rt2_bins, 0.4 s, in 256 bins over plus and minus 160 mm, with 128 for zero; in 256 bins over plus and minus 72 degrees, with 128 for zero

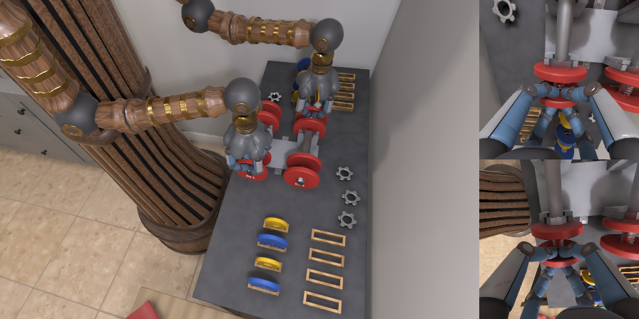R 440 -131 917, 0 0 -100, 66 -75 0, 16, tips 0 -18 176, 16 -3 175, -3 18 175, -18 4 175. L 598 120 916, 0 2 -100, -65 -76 -1, 16, tips 0 18 175, 17 4 175, -3 -17 175, -18 -4 175. Base. Camera 583 -547 1621, -21 50 -84, 96 26 -9

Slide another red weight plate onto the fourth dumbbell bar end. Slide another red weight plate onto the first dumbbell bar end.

0 128 129 128 128 128 128 254 127 128 128 128 128 128 129 128 128 128 128 128 128 127 128 128 128 128 254 128 128 128 128 128 128 128 128 128 128 128 128 128 128 128
